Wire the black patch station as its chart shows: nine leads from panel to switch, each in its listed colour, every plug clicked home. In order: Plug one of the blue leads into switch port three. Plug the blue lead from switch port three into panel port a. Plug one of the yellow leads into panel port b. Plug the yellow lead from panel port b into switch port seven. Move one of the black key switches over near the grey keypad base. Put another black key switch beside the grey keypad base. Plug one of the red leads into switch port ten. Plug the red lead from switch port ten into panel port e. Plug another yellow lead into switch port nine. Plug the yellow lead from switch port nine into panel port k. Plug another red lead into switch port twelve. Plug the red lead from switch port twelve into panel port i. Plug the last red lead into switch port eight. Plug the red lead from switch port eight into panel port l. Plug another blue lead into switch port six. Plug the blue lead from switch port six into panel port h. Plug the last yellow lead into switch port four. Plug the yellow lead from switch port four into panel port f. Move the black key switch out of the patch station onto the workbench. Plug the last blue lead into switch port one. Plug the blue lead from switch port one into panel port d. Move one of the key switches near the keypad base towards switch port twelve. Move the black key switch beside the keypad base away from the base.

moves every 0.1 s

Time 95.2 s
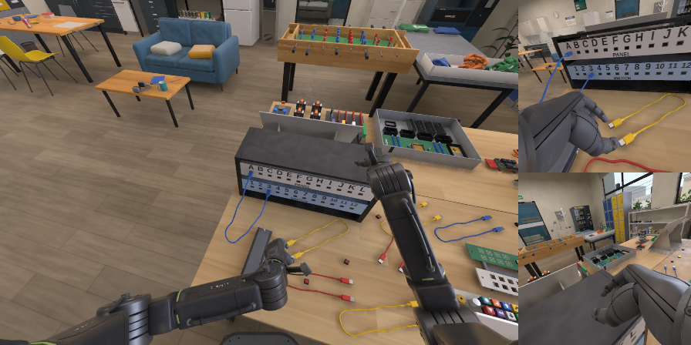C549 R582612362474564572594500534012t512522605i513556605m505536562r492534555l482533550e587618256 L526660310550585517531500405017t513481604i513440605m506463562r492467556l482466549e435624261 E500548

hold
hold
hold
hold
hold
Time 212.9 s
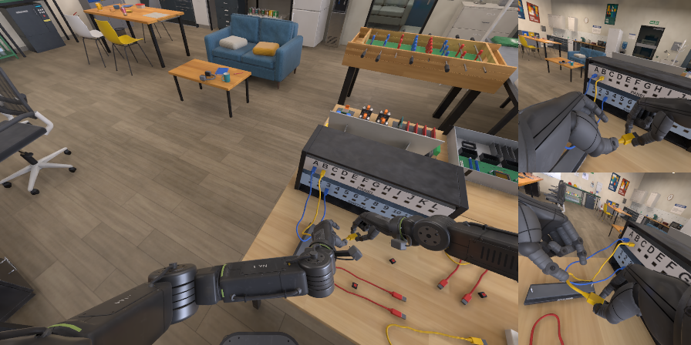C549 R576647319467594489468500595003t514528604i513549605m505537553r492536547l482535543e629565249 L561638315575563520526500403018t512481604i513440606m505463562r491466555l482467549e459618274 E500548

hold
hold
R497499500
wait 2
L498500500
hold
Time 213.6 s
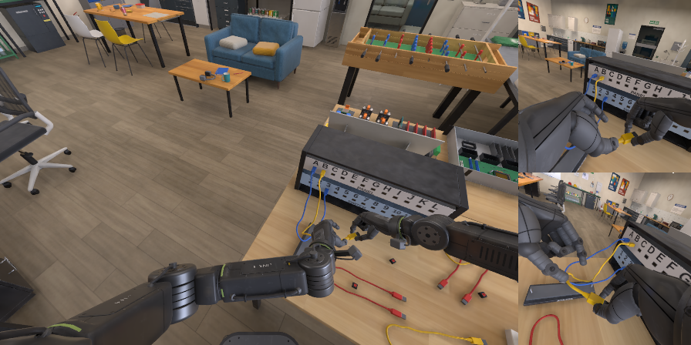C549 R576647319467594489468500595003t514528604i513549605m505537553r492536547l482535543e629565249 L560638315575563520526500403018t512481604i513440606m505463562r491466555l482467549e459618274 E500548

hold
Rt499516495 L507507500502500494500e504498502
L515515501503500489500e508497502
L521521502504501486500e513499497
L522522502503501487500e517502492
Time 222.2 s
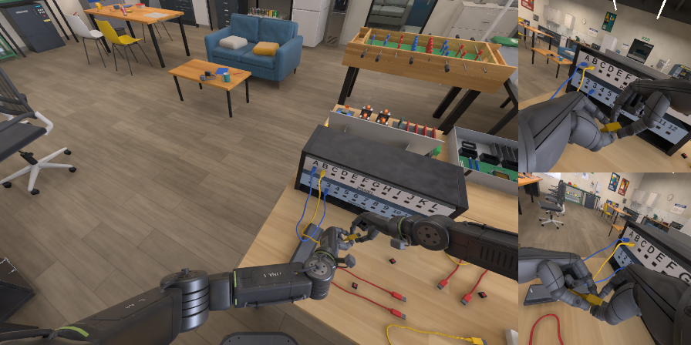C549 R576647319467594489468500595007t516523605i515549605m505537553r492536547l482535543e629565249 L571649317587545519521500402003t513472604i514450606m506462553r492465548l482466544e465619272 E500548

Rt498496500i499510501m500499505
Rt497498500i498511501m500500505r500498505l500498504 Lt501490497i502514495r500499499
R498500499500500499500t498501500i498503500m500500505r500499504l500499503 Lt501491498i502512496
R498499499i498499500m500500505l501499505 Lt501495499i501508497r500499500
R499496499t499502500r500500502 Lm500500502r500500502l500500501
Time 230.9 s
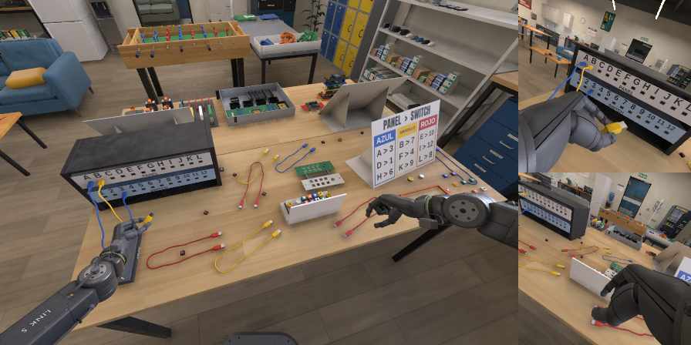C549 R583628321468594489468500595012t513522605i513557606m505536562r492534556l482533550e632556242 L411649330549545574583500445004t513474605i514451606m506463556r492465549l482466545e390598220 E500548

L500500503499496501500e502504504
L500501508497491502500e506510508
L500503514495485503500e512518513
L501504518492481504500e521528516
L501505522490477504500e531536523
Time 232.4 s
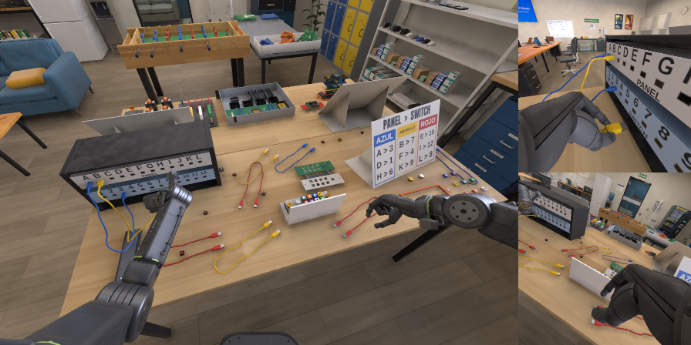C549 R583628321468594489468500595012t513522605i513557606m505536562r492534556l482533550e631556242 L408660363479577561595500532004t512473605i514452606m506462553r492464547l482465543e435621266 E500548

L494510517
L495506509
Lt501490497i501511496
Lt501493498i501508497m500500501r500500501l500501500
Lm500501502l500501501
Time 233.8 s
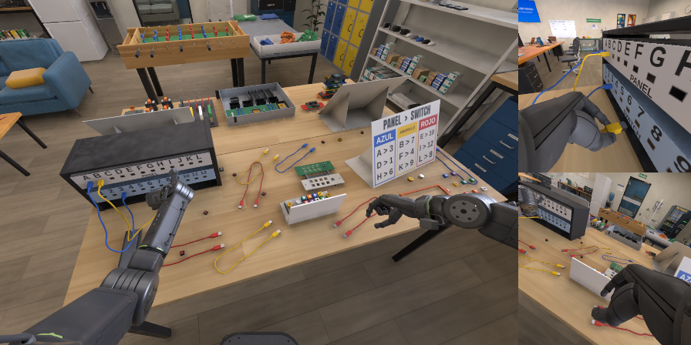C549 R583628321467594489468500595012t513522605i513557606m505536562r492534556l482533550e632556242 L407662366478577561594500533004t512474605i514451606m506463555r492465549l482466545e437618273 E500548

L499499505503503501500
L498499507504504501500
L498499506503503501500
hold
L499499501501501500500
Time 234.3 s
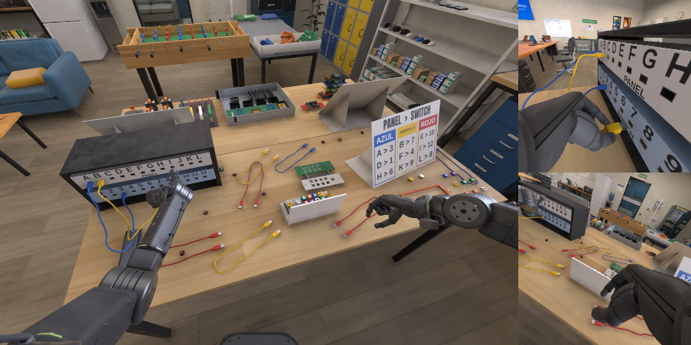C549 R583628321467594489468500595012t513522605i513557606m505536562r492534556l482533550e632556242 L407662369480574564596500529004t512474605i514451606m506463555r492465549l482466545e436618273 E500548

L499499500501501500500
hold
hold
L498499500502501500500
L498500501503502501500
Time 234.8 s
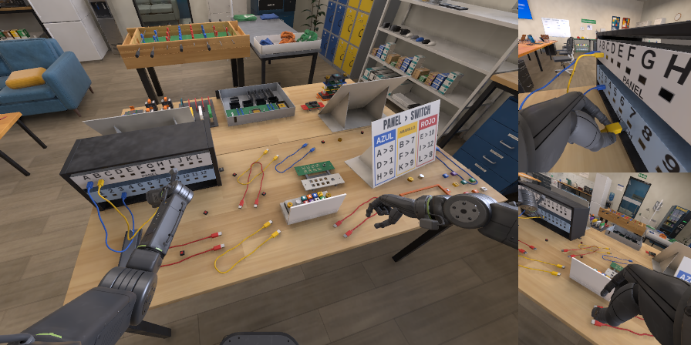C549 R583628321467594489468500595012t513522605i513557606m505536562r492534556l482533550e632556242 L407662369481573566596500528004t512474605i514451606m506463555r492465549l482466545e436618273 E500548

L497500502
L497500502
L498499503501500500500
L498499503
hold
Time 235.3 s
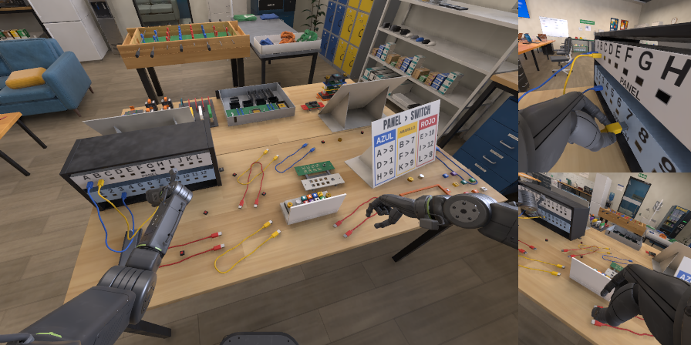C549 R583628321468594489468500595012t513522605i513557606m505536562r492534556l482533550e632556242 L406662371481571568596500527004t512474605i514451606m506463555r492465549l482466545e435618274 E500548

L498500502
L499500503
L499499503
L499499502t501492498i501509497l500500501
Lt501491498i501510497
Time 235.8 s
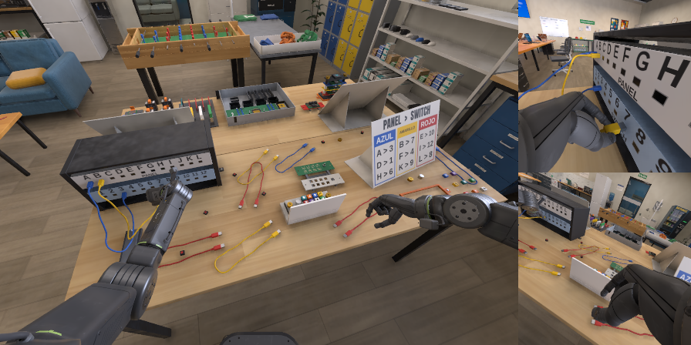C549 R583628321467594489468500595012t513522605i513557606m505536562r492534556l482533550e632556242 L406662372481571568596500527004t512473605i514451606m506463555r492465549l482466545e436617275 E500548

L499500501t502489497i502511496m500499499r500499499l500499500
Lt502488497i502513496l500499499
Lt502487496i502514495m500499498r500499498l500499498
Lt503486496i502515495
hold
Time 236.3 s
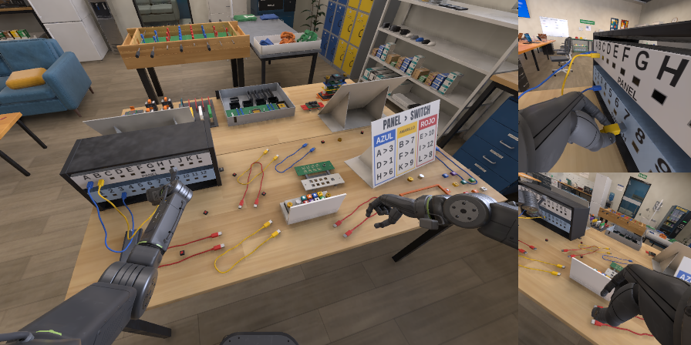C549 R583628321467594489468500595012t513522605i513557606m505536562r492534556l482533550e632556242 L406662372481571568596500527004t511473605i513452606m506462554r492464548l482465543e436617275 E500548

Lt503484495i503515494
Lt504477492i504522490
L499500502t504475490i504524488
L499500503
L499500504m500500499
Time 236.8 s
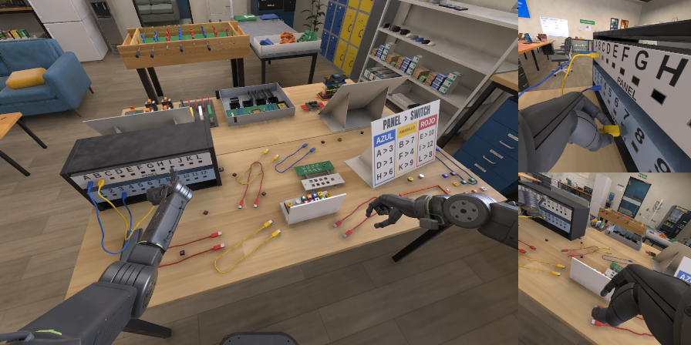C549 R583628321467594489468500595012t513522605i513557606m505536562r492534556l482533550e632556242 L406662373481571568596500527002t507472604i515454606m506462553r492464547l482465543e436617276 E500548

L499499504
L499499504
hold
L498500504
hold
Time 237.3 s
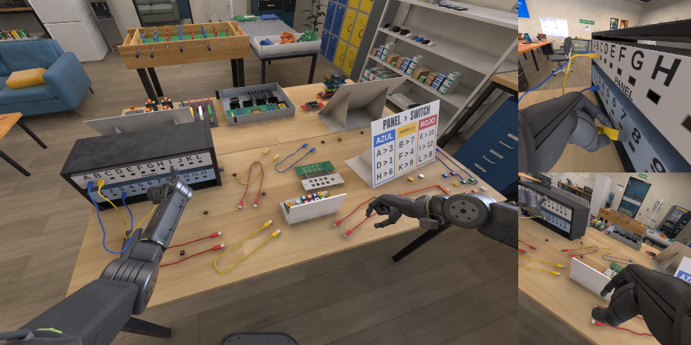C549 R583628321467594489468500595012t513522605i513557606m505536562r492534556l482533550e632556243 L406662374481571568596500527000t502472603i515456605m506462552r492464548l482465543e436616277 E500548

hold
hold
hold
hold
hold
L500499497t514478493i502517492
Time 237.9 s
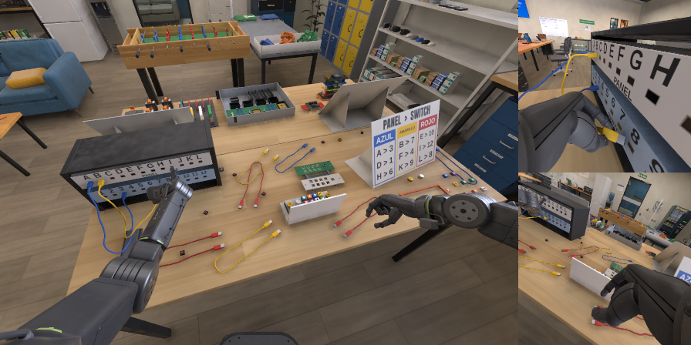C549 R583628321467594489468500595012t513522605i513557606m505536562r492534556l482533550e632556242 L406662374481571567596500527000t500471603i515458604m506462552r492464548l482465543e436616278 E500548

L500499493t514480494i502515493
L500500490t514482495i502514494
L500500489t513487498i501509497l500500499
L501499489t512490499i501505498
L501499489m500500501l500500501
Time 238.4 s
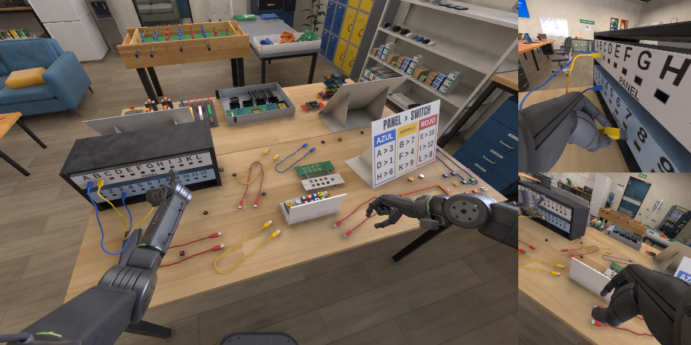C549 R583628321467594489468500595012t513522605i513557606m505536562r492534556l482533550e632556242 L406662371481571568596500527003t505474604i514455606m506462552r492464547l482465543e436618273 E500548

L501500492i501508497m500500502r500500501
hold
Lm500501502r500501502l501501501
Lt505489498
hold
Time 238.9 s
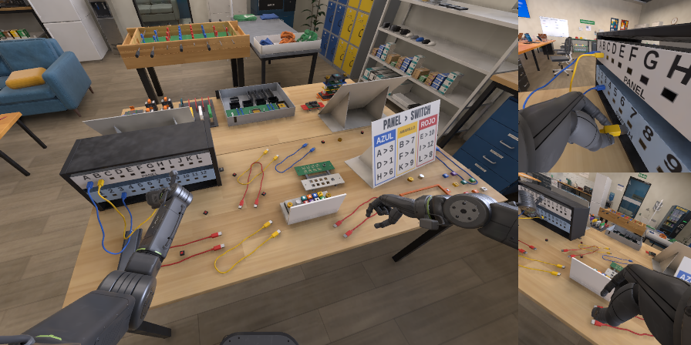C549 R583628321467594489468500595012t513522605i513557606m505536562r492534556l482533550e632556242 L407662369481571568596500527004t508474605i514453606m506463555r492465549l482466544e435619271 E500548

L499498498
L499493495499504500500
L499487492498510499500
L500479488497516499500
L500474486497520499500e472505469
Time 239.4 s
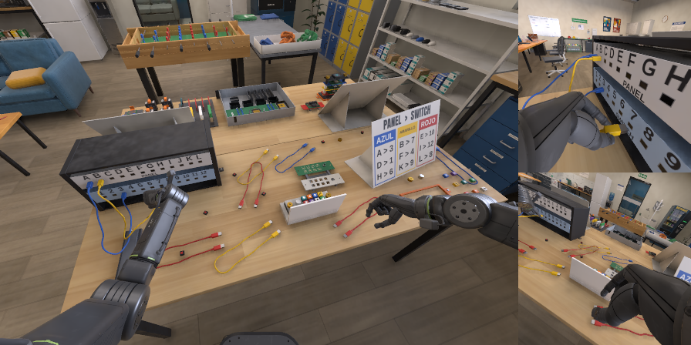C549 R583628321467594489468500595012t513522605i513557606m505536562r492534556l482533550e632556242 L407658367488573568598500518004t509474605i514453606m506463555r492465549l482466545e432621266 E500548

L500471484497522500500e467501469
L500471484497522500500t504487497i502512496e465497472
L501473485497520500500i502513496r500500499l500499500
L501477488497517500500t504485496i502514495m500499499r500499498l500499499
L500485492498511500500t504484495i502516494m500499498
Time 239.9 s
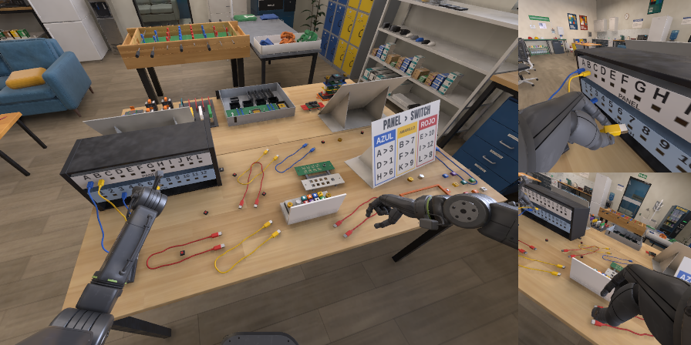C549 R583628321467594489468500595012t513522605i513557606m505536562r492534556l482533550e632556242 L409647361508576564599500487003t508474605i514453606m506463555r492465549l482465544e418620254 E500548

Lt504483495
L499498498500502500500t504486497i502513496l500500499
Lt504490498i502509497
Lm500501501r499500501l500500501
Lm500501502
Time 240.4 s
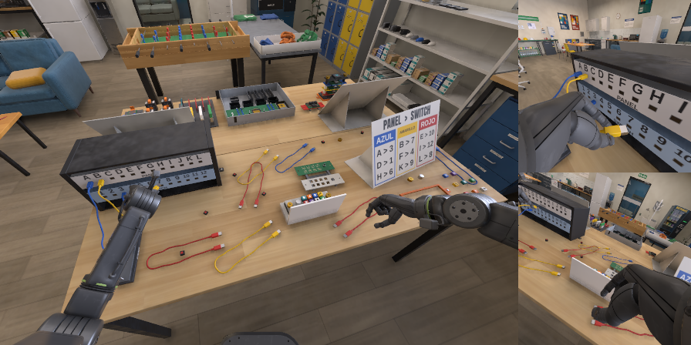C549 R583628321467594489468500595012t513522605i513557606m505536562r492534556l482533550e632556242 L409645360512577563598500482004t507475606i514455606m506462554r492464548l482465543e416619253 E500548

Li501507498r500501502 B500499501
B504493506
B512483517
Lt505487497m500500501l501501501 B521471529
B529461539
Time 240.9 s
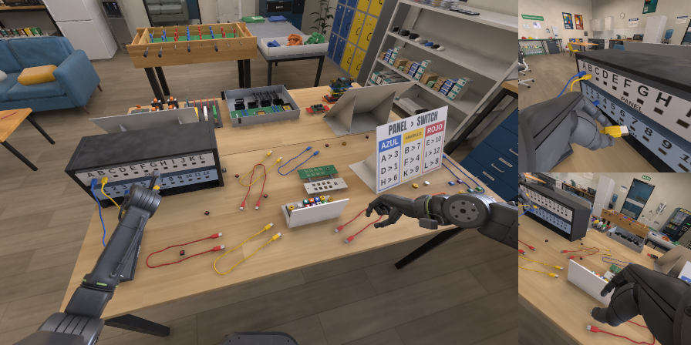C548 R584627322468594489468500595012t513522605i513557606m505536562r492534556l482533550e634557244 L410645361512576564598500482004t508475605i515455606m506463555r492465550l482465545e418620255 E500548

B533454545
B535452547
B534454546
B531459542
B524467534
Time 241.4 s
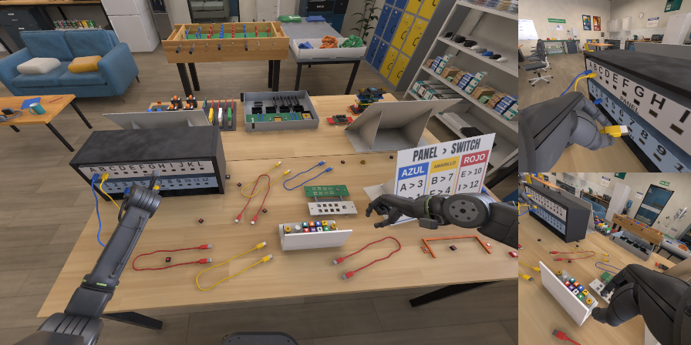C549 R582629321467594489468500595012t513522605i513557606m505536562r492534556l482533550e630556242 L408645360511577563598500482004t508475605i515454606m506463556r492465550l482466545e414619252 E500548

B516477523
B508489511
hold
hold
hold
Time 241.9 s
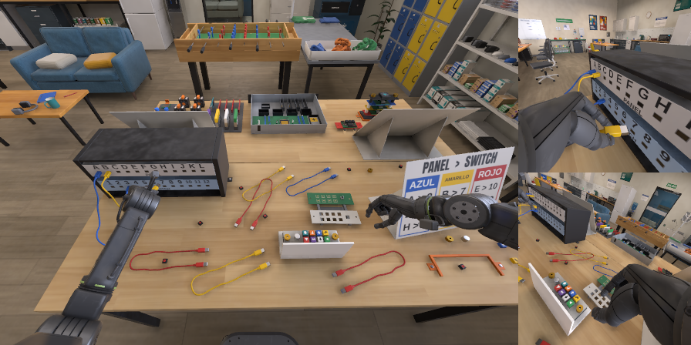C549 R582628321468594489468500595012t513522605i513557606m505536562r492534556l482533550e632556242 L408645359512576564598500482004t508475605i515454606m506463556r492465550l482466545e416619252 E500548

hold
hold
hold
hold
hold
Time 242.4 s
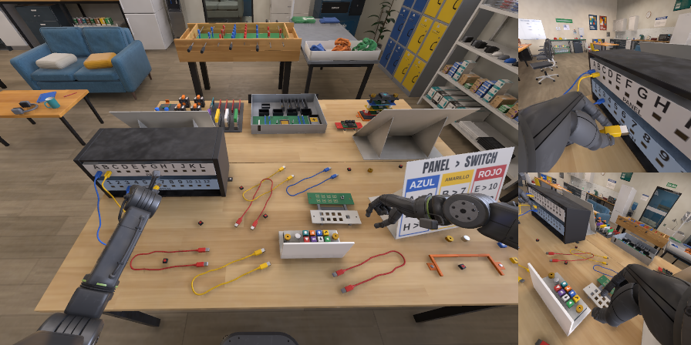C549 R583628321467594489468500595012t513522605i513557606m505536562r492534556l482533550e631556242 L408645360511577563598500482004t508475605i515454606m506463556r492465550l482466545e416619252 E500548

hold
hold
Lt506488497
hold
L500501499500498500500
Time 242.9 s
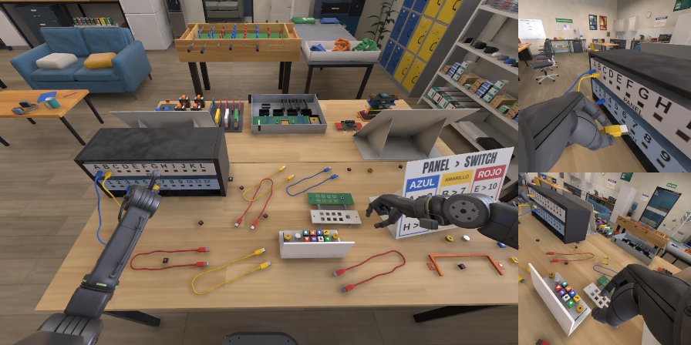C549 R583628321468594489468500595012t513522605i513557606m505536562r492534556l482533550e632556242 L409645360511577563598500482004t509475605i515454606m506463556r492465550l482466545e416619253 E500548

L499505498500494500500
L498510497500488500500
L498515497500482500500
L497520499500478500500
L497524502500475500500e541507523
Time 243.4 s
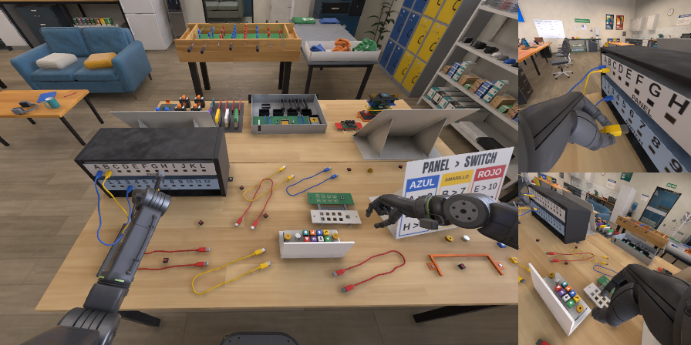C549 R583628321468594489468500595012t513522605i513557606m505536562r492534556l482533550e632556242 L408650360499577564600500501004t509475605i515454606m506463556r492465550l482466545e424622256 E500548

L498526507500476500500t504487497i500509497e540502529
L499526515500482500500t504485496i501510496m500500499
L500523520500489500500t504484496i501512496m500499498r500499499l500499499e516489535
L499517520t504483495r500499498
L498511515t504482495i502513495m500499498l500499498
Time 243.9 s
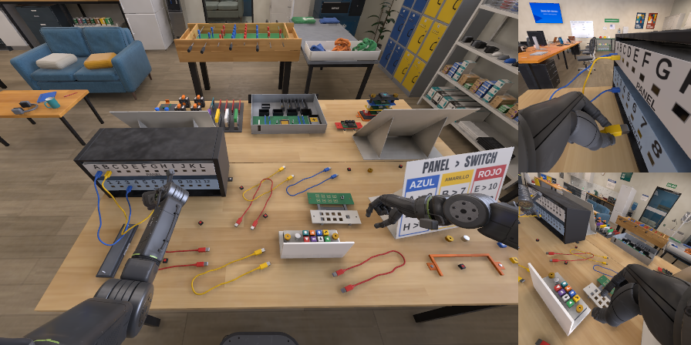C549 R583628321468594489468500595012t513522605i513557606m505536562r492534556l482533550e632556242 L406661366484576562597500525004t509475605i514454606m506462555r492464549l482465544e435620269 E500548

L498506508t504481494r500499498
L499502502t504483495i502512496
Lt504487497i500508498
Lt504489497i500508497m500501501r500501501l500500501
Ll500501501
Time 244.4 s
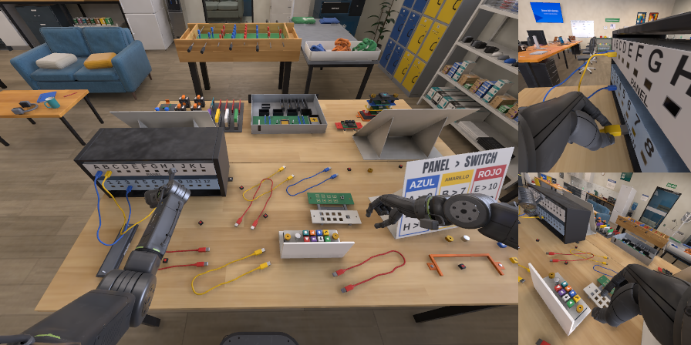C549 R583628321467594489468500595012t513522605i513557606m505536562r492534556l482533550e632556242 L406662368484576562597500525004t509474605i514453606m506462554r492464547l482465543e435619272 E500548

Lm500501502r500501502l500501502
Li501507498
L500500499500498500500
L502501500500496500500
L503502500500494500500
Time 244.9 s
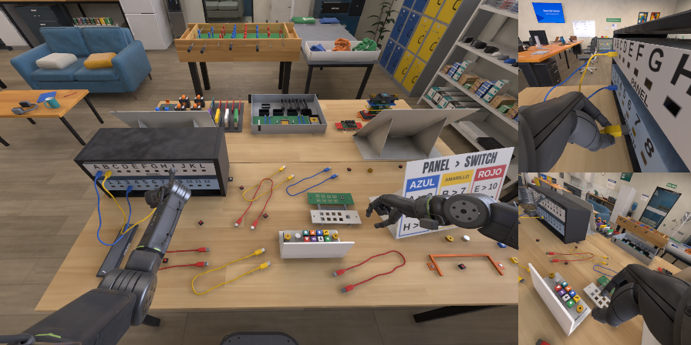C549 R583628321468594489468500595012t513522605i513557606m505536562r492534556l482533550e632556242 L407662368483577562596500527004t509475605i514454606m506463555r492465549l482466545e436618273 E500548

L504503500500494500500
hold
hold
L499500499500499500500
hold
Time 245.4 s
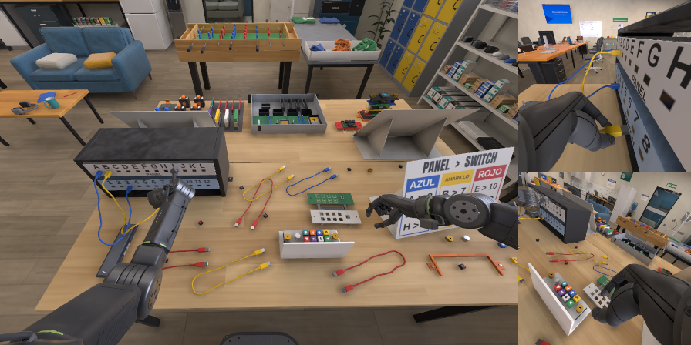C549 R583628321467594489468500595012t513522605i513557606m505536562r492534556l482533550e632556242 L408663368479577561595500533004t509475605i514454606m506463555r492465549l482466545e438617275 E500548

hold
L499499501
L499499502
L499499503
L499499503
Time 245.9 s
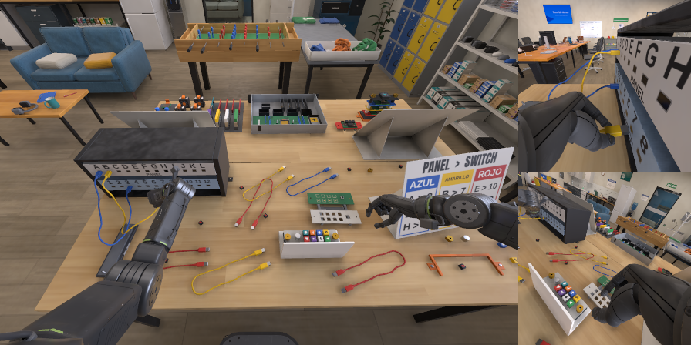C549 R583628321467594489468500595012t513522605i513557606m505536562r492534556l482533550e632556242 L407663369479577561594500533004t509475605i514454606m506463555r492465549l482466545e438617276 E500548

L499499503
L499499503
L499499503
L500498502
L500498502500501500500
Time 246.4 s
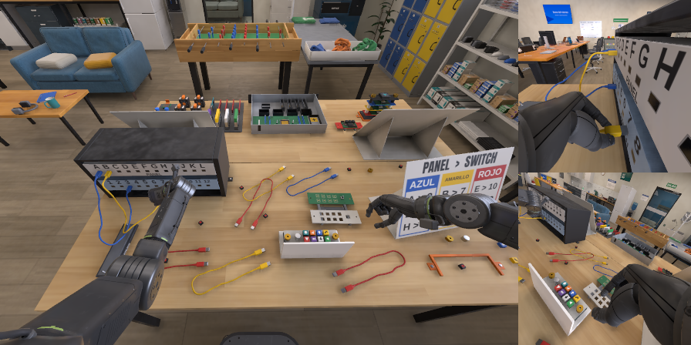C549 R583628321467594489468500595012t513522605i513557606m505536562r492534556l482533550e632556242 L407663371479577561594500533004t508475605i514454606m506463555r492465549l482466545e439615278 E500548

L500497502
L499497502
Lt505487497i502510496
Lt505486497i502512496
Lt505485496i502513495m500499499r499500499l500499499
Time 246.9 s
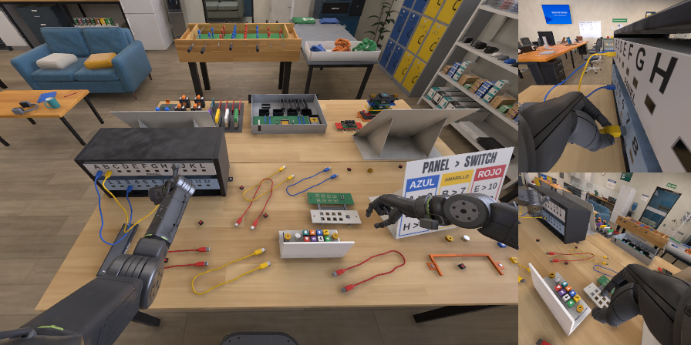C549 R583628321467594489468500595012t513522605i513557606m505536562r492534556l482533550e632556242 L408662372479577561595500532003t508475605i514454606m506463555r492465549l482466545e439615279 E500548

Lt506483496i502514495m500499498r499499498
Lt506480494i503517493
L500500501t507473490i505524489l500500499
L500501502t507471489i505525488
L501500503r500500499
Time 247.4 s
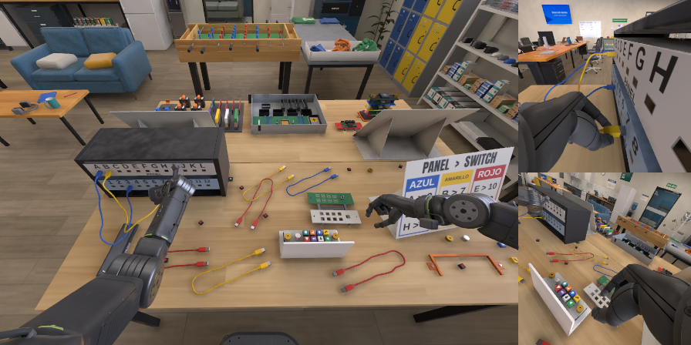C549 R583628321468594489468500595012t513522605i513557606m505536562r492534556l482533550e632556242 L408663372479577561595500532003t507473605i513454606m506462554r491464548l481465543e439615279 E500548

L501500504m500500499
L501500504
L500500505
L500499505
L501499506
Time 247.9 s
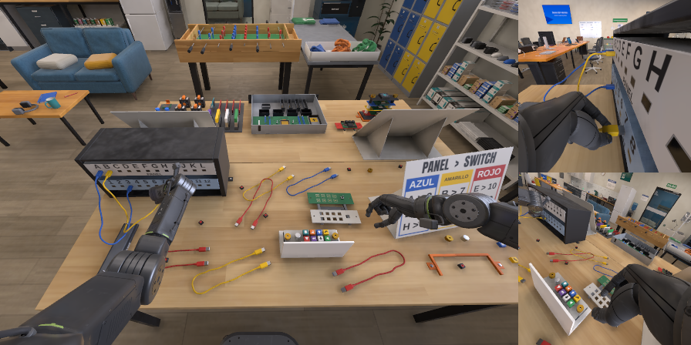C548 R583628322468594489468500595012t513522605i513557606m505536562r492534556l482533550e632556243 L408663373479577560595500532001t506471604i513452607m506462553r491464547l481465543e439614281 E500548

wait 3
Lt511474489i506531484
Lt512472488i507533483
Li507533482
L500500505t512472487
hold
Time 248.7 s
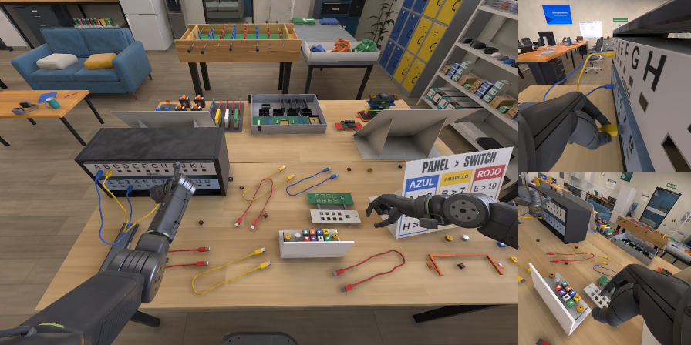C548 R583628322468594489468500595012t513522605i513557606m505536562r492534556l482533550e632557243 L408663374479577560595500533000t505470604i513451607m506462553r491464547l481465543e440614282 E500548

L501499506
hold
hold
hold
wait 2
Lt512481493i506528487
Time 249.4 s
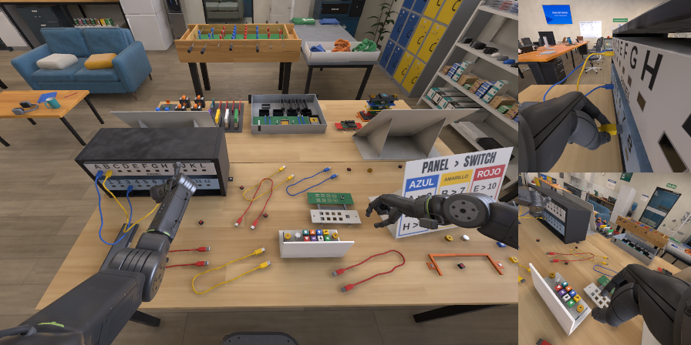C548 R583628322468594489468500595012t513522605i513557606m505536562r492534556l482533550e632557243 L408663374479577560594500533000t505469603i513450607m506462553r491464547l481465543e440613282 E500548

L499499504t511486496i504523491l500500499
L499499503t511490498i503520493
L499500502t510492499i503517495
L499499501t506492498i499514495l501500500
L499498500t505493498i495512496m500500502r500500501l501500501
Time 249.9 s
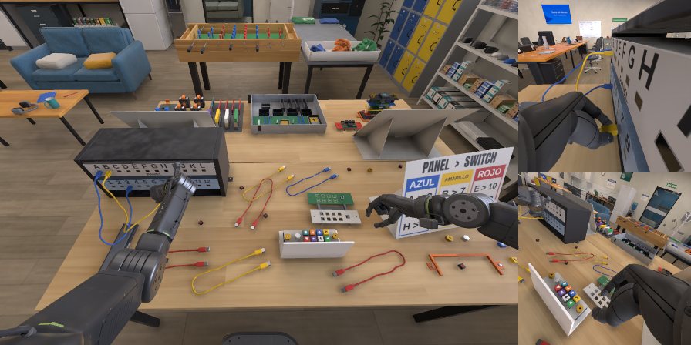C549 R583628321468594489468500595012t513522605i513557606m505536562r492534556l482533550e632556242 L408663374479577561595500532003t507472605i515452607m506462553r491464547l481465542e440614281 E500548

L499499498i498511497m500501503r500501502l501501502
Lt506491498i500509497m500501503r500501503l501501503
Lt506492499i501508498m499501503r500501503
L499499497m499500503r500501503l500500502
Lt505492499i501508498l500500502
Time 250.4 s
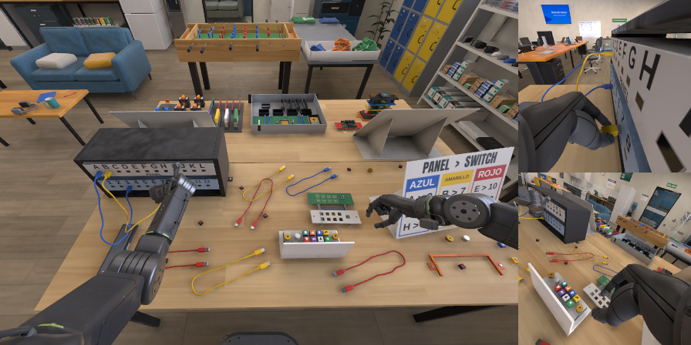C549 R583628321467594489468500595012t513522605i513557606m505536562r492534556l482533550e632556242 L408663373479577561595500532004t509474605i514452607m505463558r491466551l482466546e439614280 E500548

L498499497t504493499m500500502r500500502
Li500507498l501501502
Lm500500502r500500501
hold
L499500497
hold
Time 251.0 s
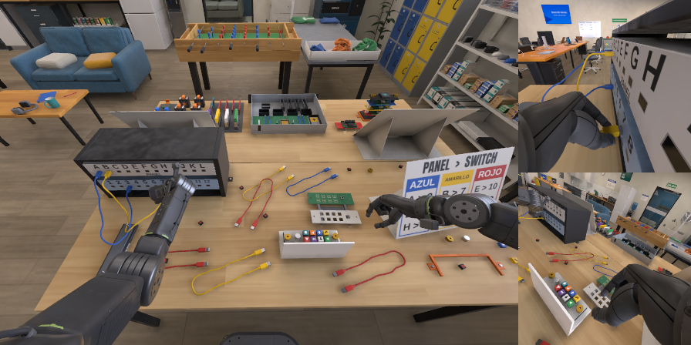C549 R583628321467594489468500595012t513522605i513557606m505536562r492534556l482533550e632556242 L408663373479577561595500532004t509475606i513453606m505463560r491466553l482467548e439614279 E500548

L499500497501501500500r500500501
L500500496502503500500
L500500495503505500500
L500501493504507501500t502491498
L500501491505510501500
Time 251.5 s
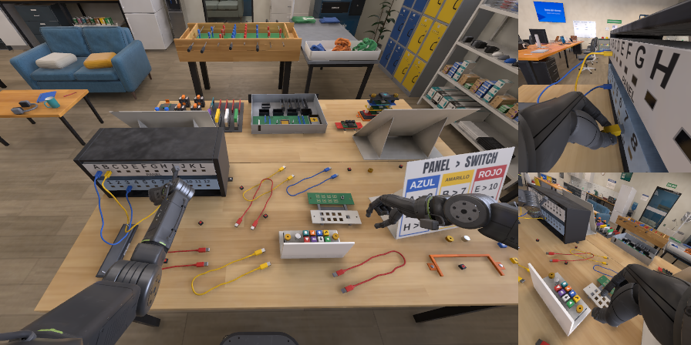C549 R583628321467594489468500595012t513522605i513557606m505536562r492534556l482533550e632556241 L408663371483574565597500526005t511476606i513453606m505463560r492466554l482467548e438617276 E500548

L500502489506512502500
L500502490508514501500
L499503491508514501500
L499503491507513501500
L500502493505509500500
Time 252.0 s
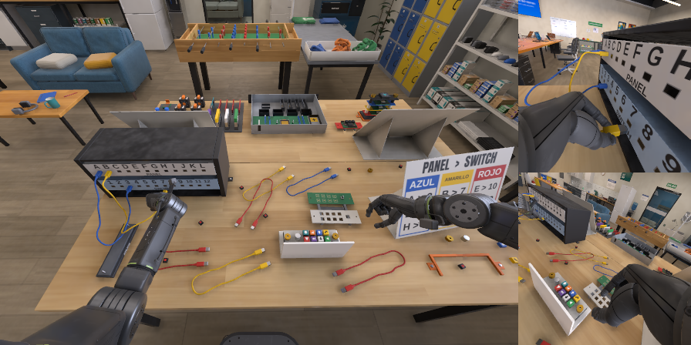C549 R583628321467594489468500595012t513522605i513557606m505536562r492534556l482533550e632556242 L408664368495567574600500507005t510475606i513453606m505463560r492466554l482467548e432622264 E500548

L500501496503505500500
hold
hold
hold
L499500499502504500500t501487497i502508498r500500499
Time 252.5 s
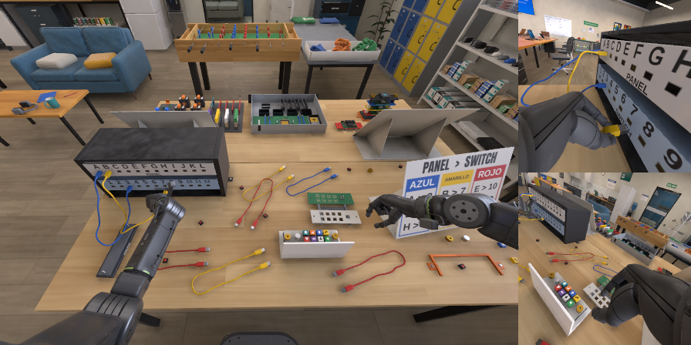C549 R583628321467594489468500595012t513522605i513557606m505536562r492534556l482533550e632556242 L409664368497565576600500503005t510475606i513453606m505463560r492466554l482467548e430622262 E500548

L498500498504508500500i502509497m500500498r500500498l500499499
L497500498506511499500e484499488
L497500498507512499500t504488497i501510497m500500497r500500498l500500498
L497500501506511499500t505488497r500499498l500500498
L498500504505509499500
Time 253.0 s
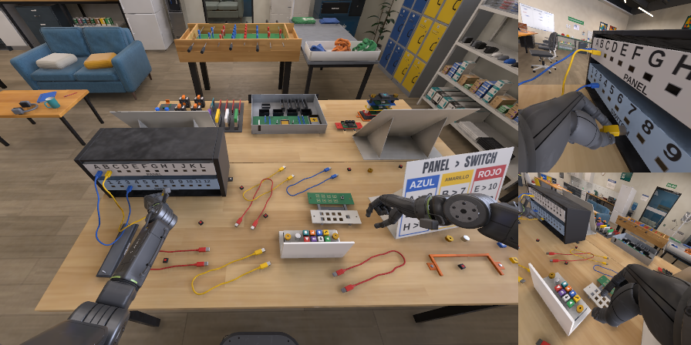C549 R583628321468594489468500595012t513522605i513557606m505536562r492534556l482533550e632556242 L409664369510559580599500488003t509474605i514453607m505463557r492465551l482467546e425622258 E500548

L499500506
L500499507
L501499508
L501500507
L501500507
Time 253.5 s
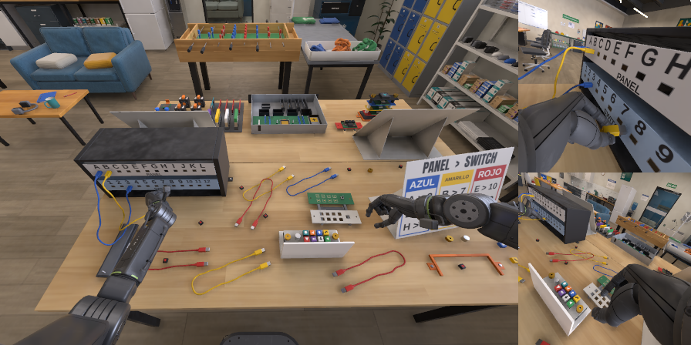C549 R583628321468594489468500595012t513522605i513557606m505536562r492534556l482533550e632556242 L409665372513557581599499485003t509474605i514453607m505463557r492465551l482466546e425621260 E500548

L501499507
L502499509t505487497i501512496m500500499r500500499
L501499509t505486497i501513496m500500498l500499499
Lt506484496i502514495r500499498
Lt506483495i503515495m500500498l500499498
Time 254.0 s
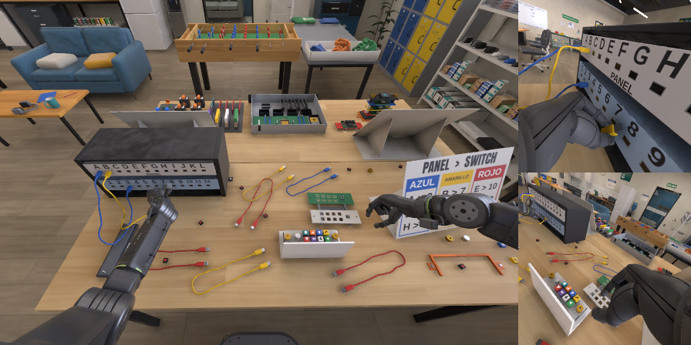C549 R583628321467594489468500595012t513522605i513557606m505536562r492534556l482533550e632556242 L409664375513557581599499485003t508474606i514454606m505463555r492464549l482466545e426620263 E500548

Lt506486497i502511497m500499498r500499498
Lt505488497i500509497m500499500r500500499l501500500
Lm500500501r500501501
hold
Lt506487497m500501501l500500501
